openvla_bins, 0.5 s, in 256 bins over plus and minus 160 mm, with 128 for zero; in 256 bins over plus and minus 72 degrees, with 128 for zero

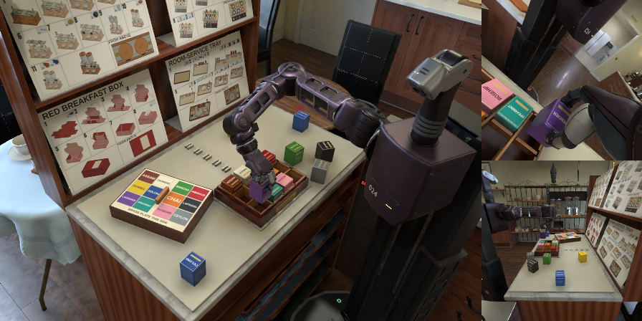R 64 67 1228, -3 77 64, 75 44 -49, 47, tips 13 10 105, 20 69 105, 6 69 105, -9 36 47, -18 35 43. Base. Camera 994, 3 -77 -64

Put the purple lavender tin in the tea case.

128 134 136 134 127 129 101 128 128 128 128 128 128 128 128 128 128 128 128 128 128 128 128 128 128
